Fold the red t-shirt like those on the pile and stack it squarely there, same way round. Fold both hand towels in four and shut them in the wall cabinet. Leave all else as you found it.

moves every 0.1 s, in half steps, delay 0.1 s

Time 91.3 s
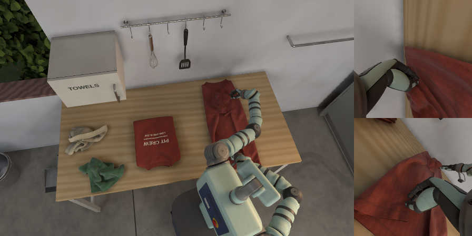C562 R586874379500600500484500599007t513529604i518549605m503550605e641809307 L596869489437577490503489401000t514460602i518452605m504456603e608818399

R497514500
R498512497
R497506492
R499500488e504516492
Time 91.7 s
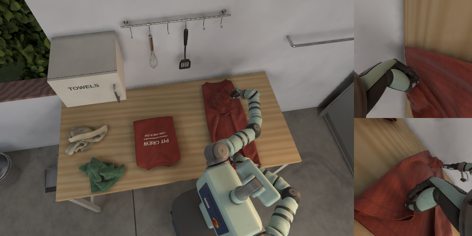C562 R585877379500600500484500599008t513529605i518549605m503550605e640811307 L596869489437577490503489401000t514460602i518452605m504456603e608818399

R500498486e508522487
R499496484e506520488
R499496484e506512491
R499498484
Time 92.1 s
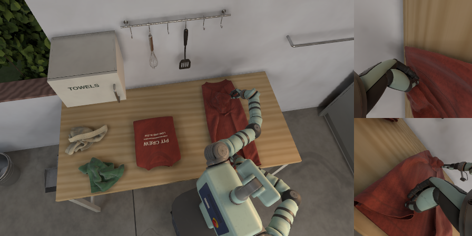C562 R585877377500600500484500599008t513529605i518549605m503550605e642814305 L596869489437577490503489401000t514460602i518452605m504456603e608818399

R497498485
R497498485
R499498484
R500496486
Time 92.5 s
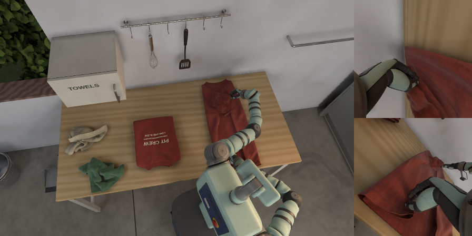C562 R585877374500600500484500599008t513529605i518549605m503550605e643815303 L596869489437577490503489401000t514460602i518452605m504456603e608818399

R499496484
R499498484
R497498485
R497498485
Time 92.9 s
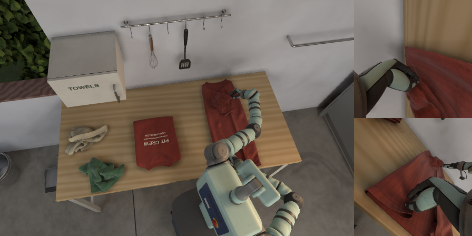C562 R585877371500600500484500599008t513529605i518549605m503550605e645816301 L596869489437577490503489401000t514460602i518452605m504456603e608818399

R499498484
R500498486
R499498491
Rm500500499
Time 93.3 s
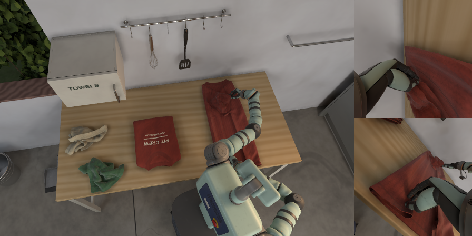C562 R585877369500600500484500599008t513529605i518549605m503550606e646816300 L596869489437577490503489401000t514460602i518452605m504456603e608818399

hold
hold
R500494497m500499500
R499488496 Lt503477486i498521489m500508496
R498482497 L499496496t500491496i499512495m499502499
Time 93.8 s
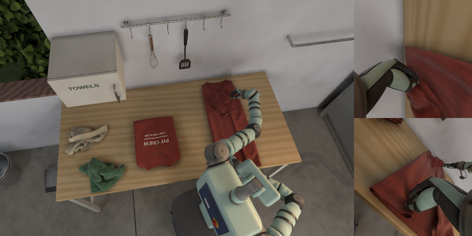C562 R585876369500600500484500599008t513529604i518549605m503550605e646816300 L596869489437577490503489401000t514460602i518452605m504456603e608818399

R499478498 Lt499507502i499501499m499496501
R499478498 L498498497t498511503i499499500m499495502
R499478498 Lt498516503i499495500m500491502
R499478498 Lt499511502i499497500m500495501
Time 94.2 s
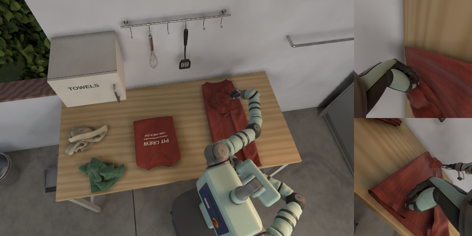C562 R585873369500600500484500599008t513529605i518549605m503549605e646813301 L596869489437577490503489401000t514465603i518452605m503453604e608818399

R498478497 Lt500508500i500494500m500494500
R499478496t500498500i500502500m500502500 L498498497t500501500i500498500m500499500
R503480498 Lt500504500i500494500m500495500
R506482498t500497500i500503500m500503500 Lt500502500i500498500m500498500
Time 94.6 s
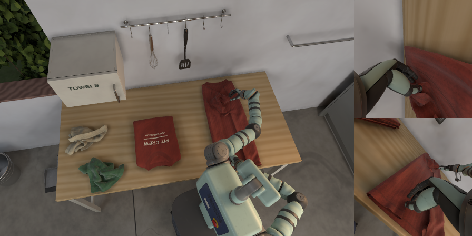C562 R585868368500600500484500599009t513528605i518550605m503550605e647810301 L596870489437577490503489401017t513475604i517447605m503446605e608819399

R509484499t500497500i500503500m500503500 Lt500505500i500494500m500495500
R509484499m500503500 L500496497t500502500i500499500m500499500
R508482497t500497500i500503500m500504500 L505484497503498493500t500504500i500496500m500496500
R508482497 L511472495506496488500t500502500i500499500m500498500
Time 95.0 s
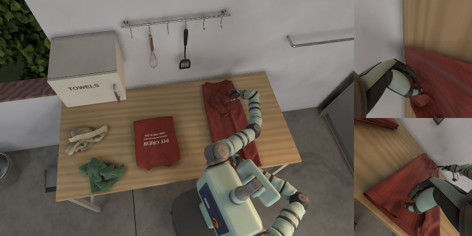C562 R587865369500600500484500599015t513525605i518553605m503553605e649807300 L596870489437577490503489401024t512479605i517442605m503442605e608818399

R508484497t500496500i500504500m500504500 L514466495507494485500t500504500i500496500m500496500e514474495
R508484497m500502500 L514464495507494485500t500502500i500498500m500499500e512472496
R509484499t500496500i500504500m500504500 L514464495507494485500t500503500i500497500m500497500
R507482500m500502500 L513466494507494485500
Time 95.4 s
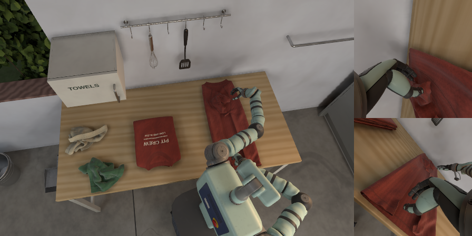C562 R589862369500600500484500599023t512522605i518557605m503557605e650805299 L600863488446584491506494400030t512482605i517439605m503439605e612812396

R506482498t500496500i500504500m500504500 L495464486507492483500
R508484497t500498500i500502500m500502500 L478460479508492480500
R509484496t500495500i500504500m500504500 L472460473505494479500
R508482497t500497500i500502500m500502500 L471460472505494479500
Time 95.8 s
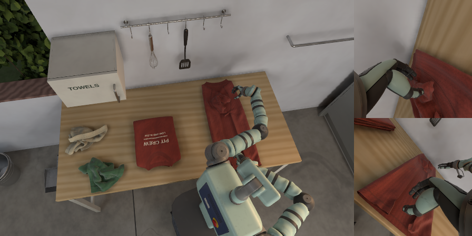C562 R591859369500600500484500599029t512519605i518560605m503561605e651803299 L599857486457590493511497401034t512484605i517438605m503437605e615808392

R506482498t500495500i500505500m500505500 L471462472507492478500
R506484498 L471464476506492481500e511460485
R506490498 L481478484504496488500
Rm500501500 L493490493
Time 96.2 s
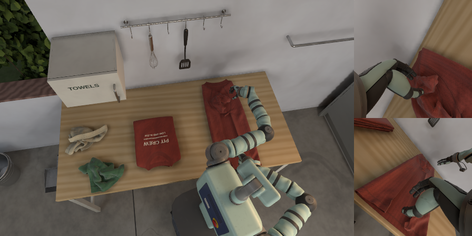C562 R592856369500600500484500599038t512514605i518565605m503565605e652801298 L593850481473596496515500401034t512484605i517438605m503437605e619799387

R499498498
hold
L499500498t501502500i500498500m500498500
L499514506500506490500t501503500i500497500m500497500
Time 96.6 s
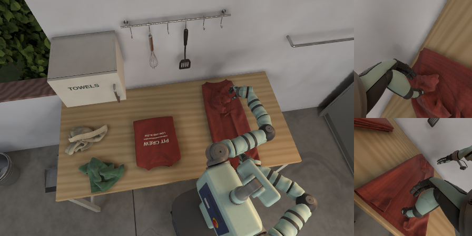C562 R593856369500600500484500599040t512513605i518566605m503566605e652801298 L593849481475597496516500401034t512484605i517438605m503437605e619798387

L498532514502512482500t500502500i500498500m500499500
L495540518502514479500t500505500i500495500m500496500
L497542517501516477500t500502500i500498500m500498500
L497540517503516476500t500507500i500494500m500494500
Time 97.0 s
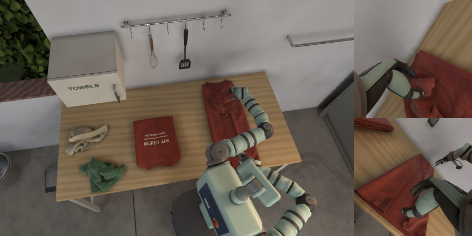C562 R593856369500600500484500599040t512513605i518566605m503566605e652801298 L593856483485599498509499400039t513486605i518435605m503435606e617798391

L496538515504514478500t500505500
L496532508502508486500i500496500
L497526500
L499522498
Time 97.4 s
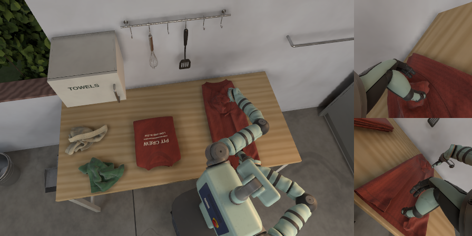C562 R593856369500600500484500599040t512513605i518566605m503566605e652801297 L593866487500600500499500400051t513492605i518429605m503429605e613802397

L500524497
L499524496
L498522497e495512506
L499510498e496504505
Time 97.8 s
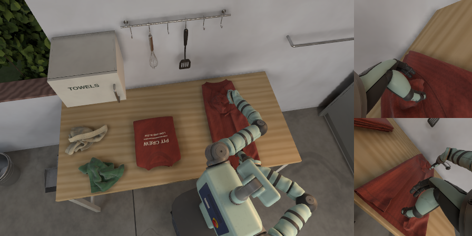C562 R593856369500600500484500599040t512513605i518566605m503566605e652801298 L593871487500600500499500400051t513493605i518429605m503429605e612805398

hold
hold
Lt500498500i500502500m500502500
Lt500493500i500504500
Lt500497500i500502500
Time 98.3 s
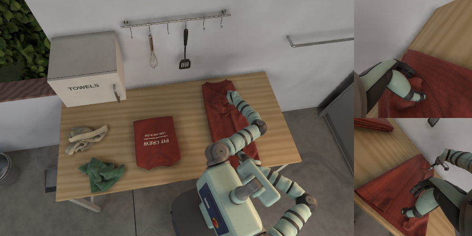C562 R593856369500600500484500599040t512513605i518566605m503566605e652801298 L593873487500600500499500400048t513491605i518430605m503430606e612805398

Lt500498500i500501500
Lt501487498i500509499m500506499
Lt500499500i500502500m500503500
Lt500492499i500506499m500504499
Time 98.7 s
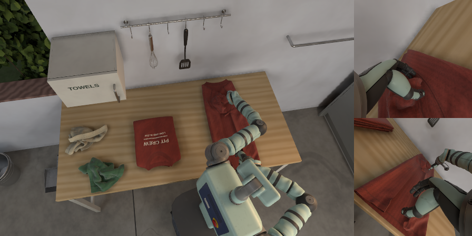C562 R593856369500600500484500599040t512513605i518566605m503566605e652801298 L593873487500600500499500400035t513482604i518436605m503434605e612805398

Lt500503500i500500501m500502500
Lt500499500i500502500m500503500
Lt500498500i500501500m500501500
Lt501486497i500510498m500504499
Lt500498500i500502500m500501500
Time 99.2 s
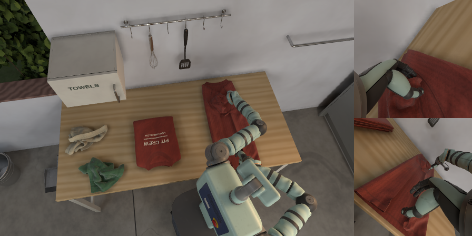C562 R593856369500600500484500599040t512513605i518566605m503566605e652801298 L593873487500600500499500400029t513480604i518439605m503437605e612805398

Lt501490498i500508499m500505499
Lt499505502i500499501m500501501
Lt500498500i500502500m500501500
Lt501488497i500509498m500504499
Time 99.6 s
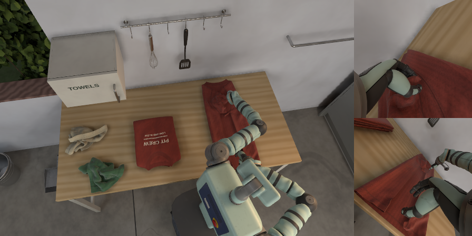C562 R593856369500600500484500599040t512513605i518566605m503566605e652801298 L593873487500600500499500400023t513477604i518443605m503440605e612805398

Lt502476491i499517495m501509498
Lt503473488i499519493m501511497
Lt502479489i499515493m500510497
Lt503481490i500516493m500507498
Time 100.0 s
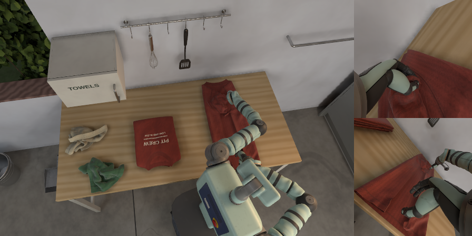C562 R593856369500600500484500599040t512513605i518566605m503566605e652801298 L593873487500600500499500400001t513463600i516451603m504449603e612805398

Lt504480490i501517493m500505499
Lt505479489i502519492m500505499
Lt504478488i499520491m500506498
Lt504477487i499522490m500508497
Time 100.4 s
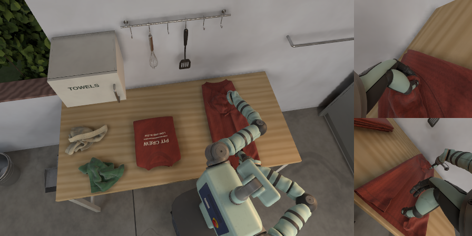C562 R593856369500600500484500599040t512513605i518566605m503566605e652801298 L593873487500600500499500400000t513462600i517451604m503451603e612805398

hold
Lt504476486
Li498522489m501507497
Li498523489m501508497
hold
L504492502t504475485
L508486509i499524488
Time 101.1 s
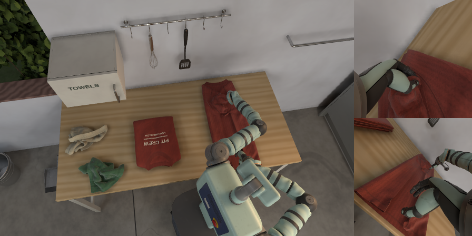C562 R593856369500600500484500599040t512513605i518566605m503566605e652801298 L593873487500600500499500400000t513462601i518451605m504453603e612805398

L510484510m500508496
L511486509t504474484
L511492509
L512496511
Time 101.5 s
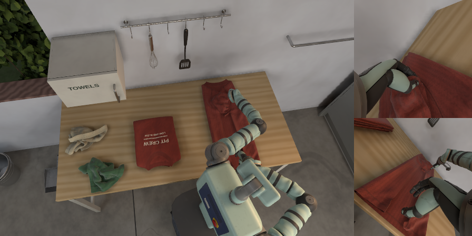C562 R593856369500600500484500599040t512513605i518566605m503566605e652801298 L595871490500600500499500400000t513462601i517451605m503453603e612804399

L511498512
L511498512
L512498511
L511500509
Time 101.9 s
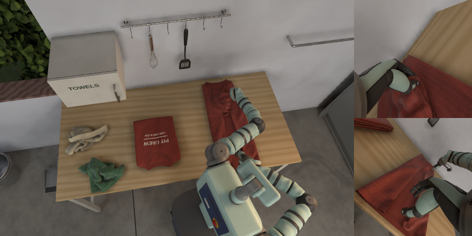C562 R593856369500600500484500599040t512513605i518566605m503566605e652801298 L598871493500600500499500400000t513462601i517451605m503453603e610805401

L506498505
hold
hold
hold
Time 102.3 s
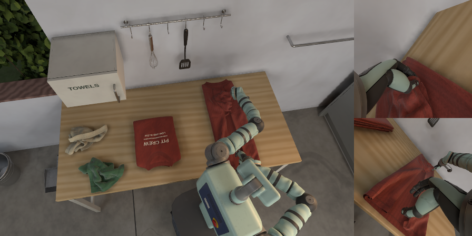C562 R593856369500600500484500599040t512513605i518566605m503566605e652801298 L600872495500600500499500400000t513462601i517451605m503453603e609806402

L498496497
hold
R498498497t501503500i499498500m500498500
R495506496t501504500m500499500 L495492493
R489516495t501514498i499492499m500496499 L493490490
R485522496t500504500i500497500m500496500 L493488490
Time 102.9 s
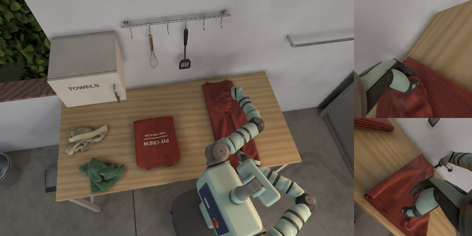C562 R592858369500600500484500599033t513518604i517563605m503564605e652802298 L599871494500600500499500400000t513462601i517451605m503453603e610805402

R485522496t500504500i500496500m500496500 L495488489
R485522496t500501501i500497501m500496501 L492488489
R488522496t500503500m500496500 L492488489
R488522496t500504500i500496500m500496500 L492490489
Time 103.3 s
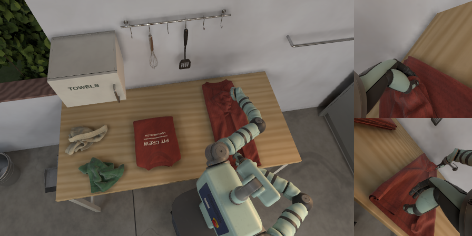C562 R589863368500600500484500599024t513522605i517558606m503559605e650807299 L598870492500600500499500400000t513462601i517451605m503453603e611804400

R486522498t500504500i500494500m500495500 L494490487
R486522498i500494500m500495500 L492488489
R487520495t500503500i500495500m500495500 L492486489
R492520496t500504500i500496500m500495500 L488480489
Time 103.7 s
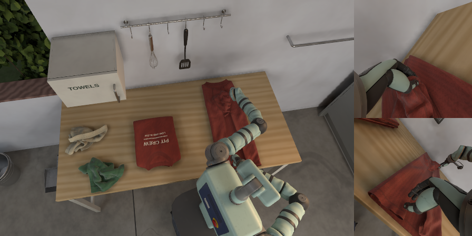C562 R586868368500600500484500599015t513526605i517553606m503554605e648810300 L597868490500600500499500400000t513462601i517451605m503453603e612803399

R496520498t500504499i500496499m500499500 L483472490
R498520497t501515495i500489496m500496498 L480466489
R499520496t500502499i500497499m500499499 L479466490
R500520497t501510497i500494498m500496499 L479466490
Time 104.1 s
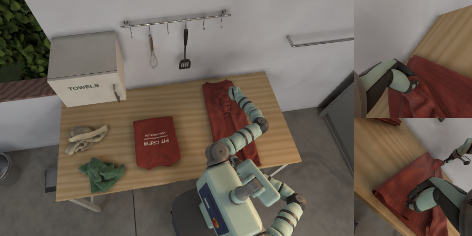C562 R586874368500600500484500599000t514535602i517545603m503550604e647815300 L593862489500600500499500400000t513462601i517451605m503453603e613798398

R499518498t501510496i500494498m500496499 L477466492
R499510498t502516493i499490496m500494498 L473466489
R498502497t499492503i500505502m500502502 L468464488e497472507
R498498497m500503502e500496503 L465464488
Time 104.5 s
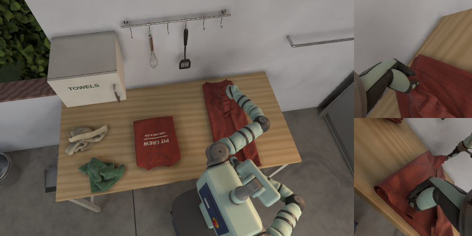C562 R586877368500600500484500599000t513538601i517545604m503546603e646817299 L587855487500600500499500400000t513462601i517451605m503453603e613793399

Rt500491503e500494503 L462466487
Ri501503501 L462466487
Rt500497500i501503500 L463466489
L465464488
